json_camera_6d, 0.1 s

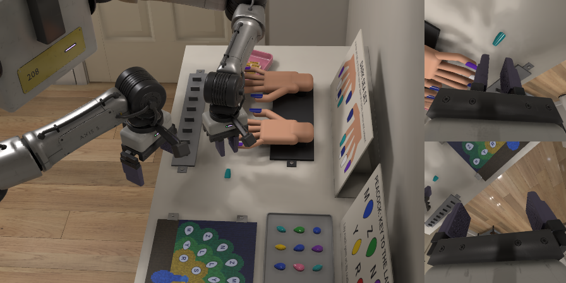R -119 39 1392, 6 74 67, -58 57 -58, 94. L 34 11 1693, 6 74 68, -93 28 -23, 22. Base. Camera 1232, -6 -74 -67
{"right": {"position": [-0.119, 0.039, 1.392], "rotation": [0.811, 0.355, -0.465, -0.582, 0.573, -0.577], "gripper": 0.094}, "left": {"position": [0.034, 0.011, 1.693], "rotation": [0.357, 0.616, -0.702, -0.932, 0.283, -0.226], "gripper": 0.022}, "base": [0.000, 0.000, 0.000]}

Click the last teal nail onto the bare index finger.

{"right": {"position": [-0.119, 0.039, 1.392], "rotation": [0.811, 0.355, -0.465, -0.582, 0.573, -0.577], "gripper": 0.094}, "left": {"position": [0.035, 0.034, 1.702], "rotation": [0.052, 0.669, -0.741, -0.997, 0.081, 0.003], "gripper": 0.022}, "base": [0.000, 0.000, 0.000]}
